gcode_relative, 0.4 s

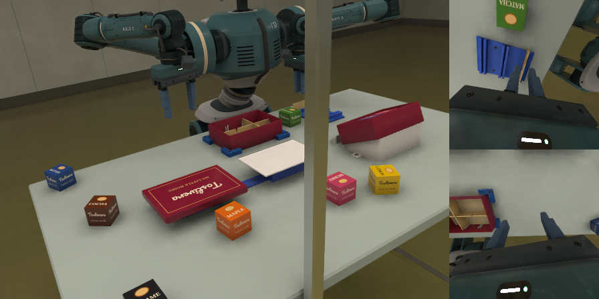R 330 -401 157, 0 0 -100, 20 -98 0, 66. L 242 76 87, 0 -1 -100, -100 -6 0, 18. Base. Camera 1210 -765 469, -80 44 -42, 51 86 -8

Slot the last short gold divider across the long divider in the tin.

T2 G91 G1 X-2.1 Y6.1 Z-2.1 A0.1 B0.1 C-2.5 S18.1
